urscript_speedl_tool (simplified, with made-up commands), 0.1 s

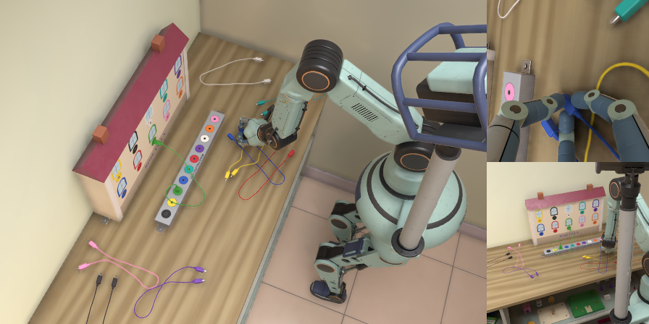R 69 1604 1032, -42 74 53, 47 68 -57, 11, tips 0 -12 147, 13 6 146, -13 6 146. Base. Camera 2420, 4 87 49, 100 -4 0

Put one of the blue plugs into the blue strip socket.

speedl(in_tool([-0.001, -0.007, -0.017, 0.00, 0.00, 0.00]), a=5)
rq_move(248)
set_thumb([0.000, 0.031, -0.030])
set_index([-0.057, -0.036, -0.039])
set_middle([0.054, -0.035, -0.038])
set_base([0.000, 0.000, 0.00])
